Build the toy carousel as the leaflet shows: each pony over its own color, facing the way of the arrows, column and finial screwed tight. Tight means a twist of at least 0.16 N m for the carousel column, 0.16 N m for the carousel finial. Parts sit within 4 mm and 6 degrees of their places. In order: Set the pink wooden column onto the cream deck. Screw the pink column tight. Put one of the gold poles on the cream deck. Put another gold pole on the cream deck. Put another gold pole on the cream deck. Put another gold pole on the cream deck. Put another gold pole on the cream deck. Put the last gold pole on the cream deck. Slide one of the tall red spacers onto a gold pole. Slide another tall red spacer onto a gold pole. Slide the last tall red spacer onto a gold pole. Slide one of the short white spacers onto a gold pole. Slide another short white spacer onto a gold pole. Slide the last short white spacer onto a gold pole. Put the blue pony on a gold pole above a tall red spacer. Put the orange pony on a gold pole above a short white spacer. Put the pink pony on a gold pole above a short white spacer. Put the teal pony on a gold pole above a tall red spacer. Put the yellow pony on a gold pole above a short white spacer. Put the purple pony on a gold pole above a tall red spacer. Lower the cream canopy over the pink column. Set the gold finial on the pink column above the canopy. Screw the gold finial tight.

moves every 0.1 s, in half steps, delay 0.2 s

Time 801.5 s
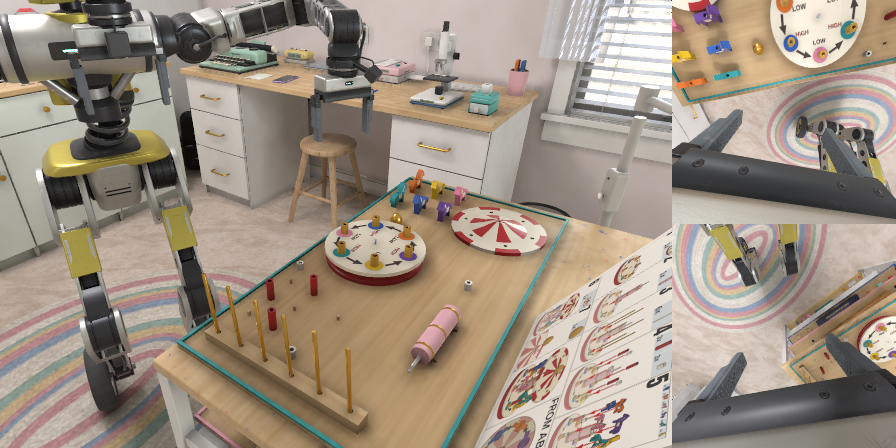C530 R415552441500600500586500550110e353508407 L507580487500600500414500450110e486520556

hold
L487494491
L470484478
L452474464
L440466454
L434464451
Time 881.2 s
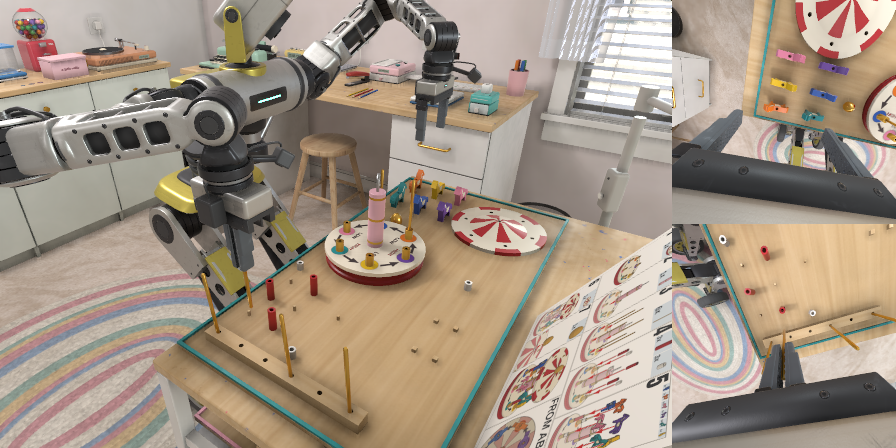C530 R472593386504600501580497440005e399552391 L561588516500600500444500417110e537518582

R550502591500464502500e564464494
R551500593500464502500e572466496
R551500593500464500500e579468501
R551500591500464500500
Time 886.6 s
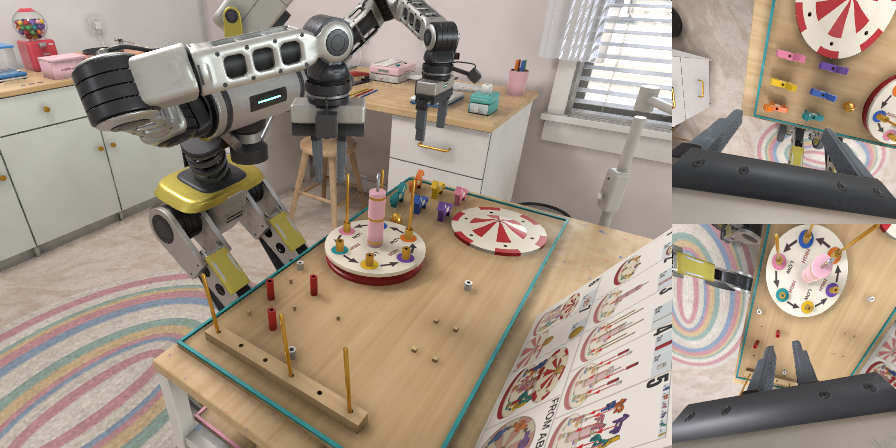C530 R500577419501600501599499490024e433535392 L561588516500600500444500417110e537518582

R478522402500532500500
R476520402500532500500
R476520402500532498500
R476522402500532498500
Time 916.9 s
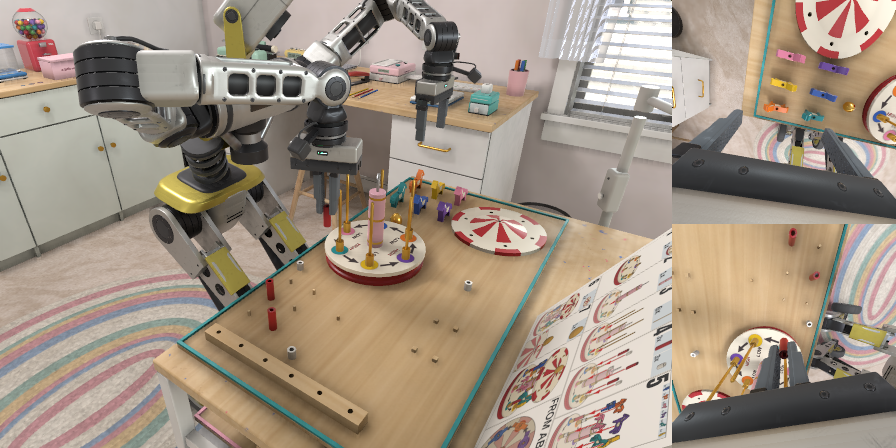C530 R500591426500600500403500523012e435529395 L561588516500600500444500417110e537518582

R519458538
R512488523502498500500
R504510509
R500516502
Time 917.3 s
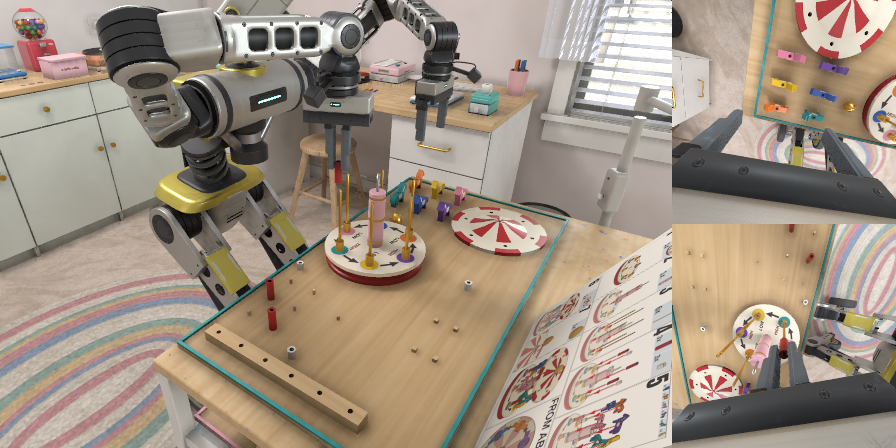C530 R505576436500600500402500522012e442522401 L561588516500600500444500417110e537518582

R500510500
hold
hold
hold
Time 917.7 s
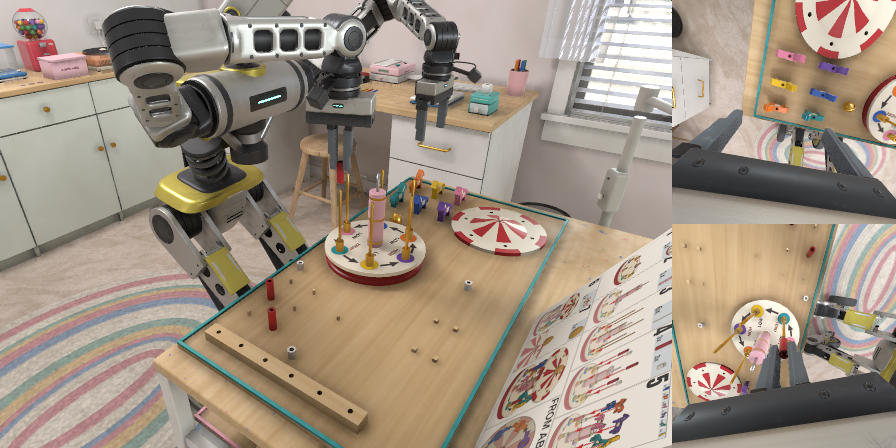C530 R505578437500600500402500521012e443522401 L561588516500600500444500417110e537518582

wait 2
R500508500
R500516500498500500500
R500522500
R500522500
R500522500
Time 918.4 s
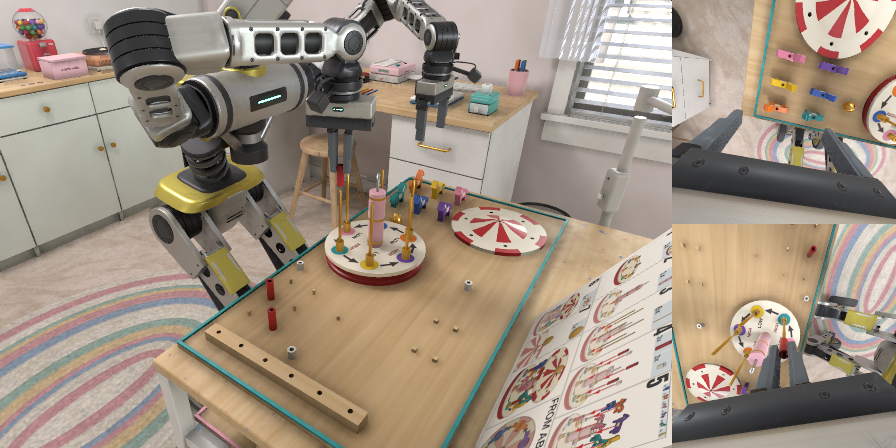C530 R505580437500600500402500521012e443523401 L561588516500600500444500417110e537518582

R500522500e500500500
R500532500
R500546500
R500572500
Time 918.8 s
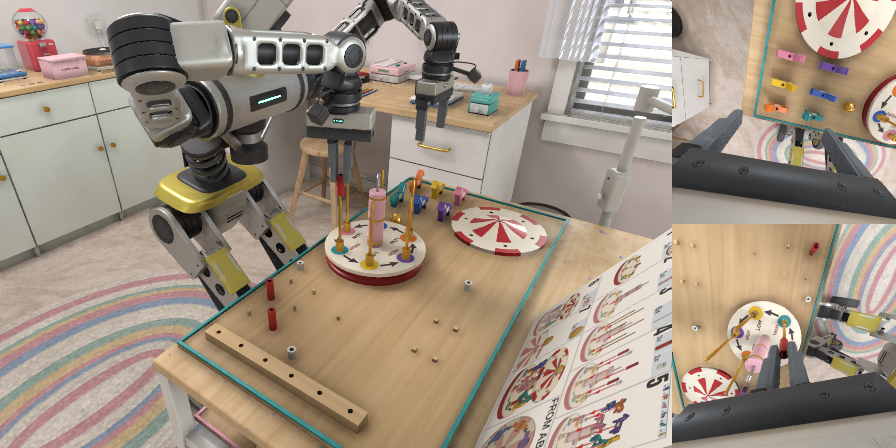C530 R505585437500600499402500521012e444524401 L561588516500600500444500417110e537518582

R500586500
R500576500
R500552500
R500536500
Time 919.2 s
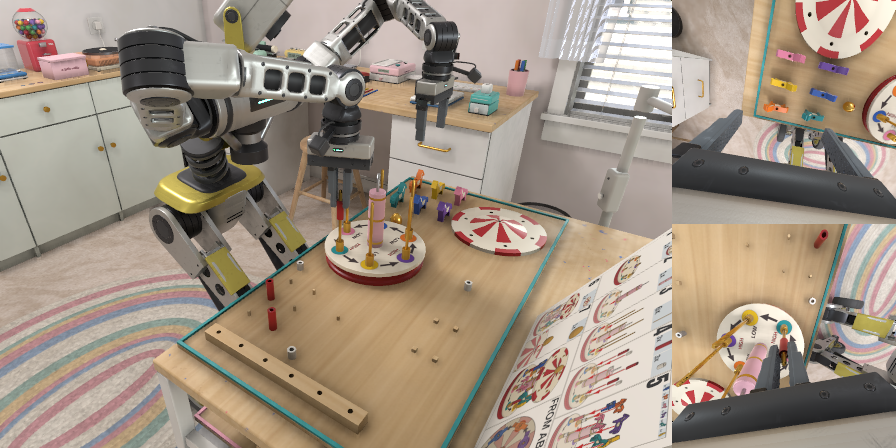C530 R506599437500600500402500521012e447529399 L561588516500600500444500417110e537518582

R500528500
R500514500
R500504500
hold
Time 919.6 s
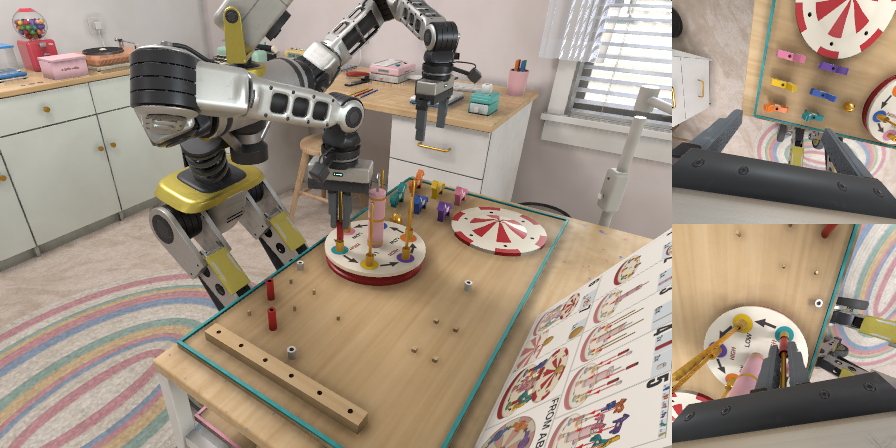C530 R505608437500600500402500521012e449533398 L561588516500600500444500417110e537518582

hold
R500500500500500500514
hold
hold
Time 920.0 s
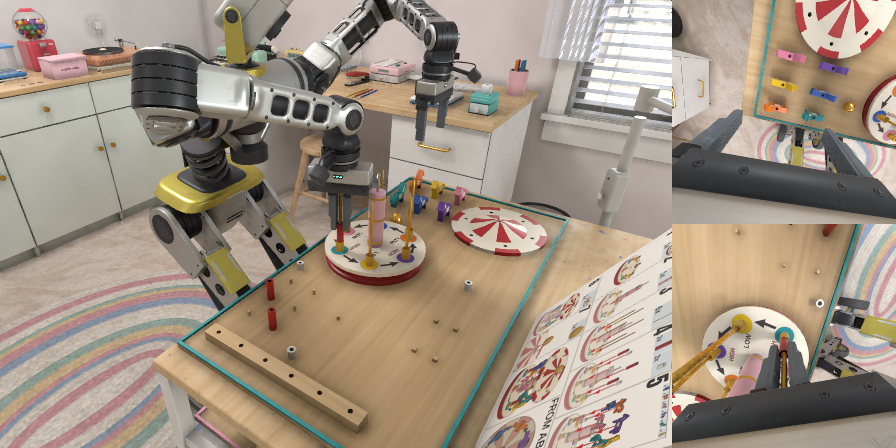C530 R506609437500600500402500521015e449533398 L561588516500600500444500417110e537518582

hold
R498496500
R497480493500498500500
R494468480500494500500
R485480452500486500500
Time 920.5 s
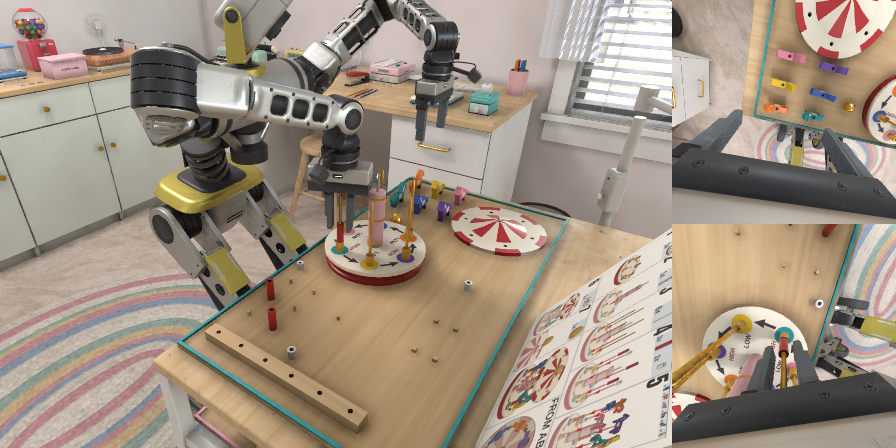C530 R505608437500600499402500521026e449533398 L561588516500600500444500417110e537518582

R472502425500478500500
R459518417500474500500e428526472
R450522421500470500504e423524477
R435522434500470500500e414532479
